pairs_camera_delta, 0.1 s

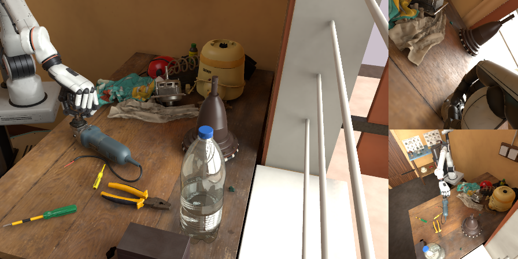R -400 -37 1250, -8 95 30, 99 10 -7, 0, tips 24 54 155, 26 78 157, 9 62 91, -14 59 81, -31 59 74. Base. Camera 1511, 3 -83 -56

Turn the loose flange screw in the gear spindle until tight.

position x=+1 y=+0 z=+0 rotation rx=+1.1 ry=-10.7 rz=-7.8 thumb thumb_x=+0 thumb_y=+0 thumb_z=+0 index index_x=-1 index_y=+3 index_z=+0 middle middle_x=+0 middle_y=-1 middle_z=+7 ring ring_x=+0 ring_y=-2 ring_z=+5 little little_x=+1 little_y=-2 little_z=+4 | base forward=+0 left=+0 turn_left=+0.0
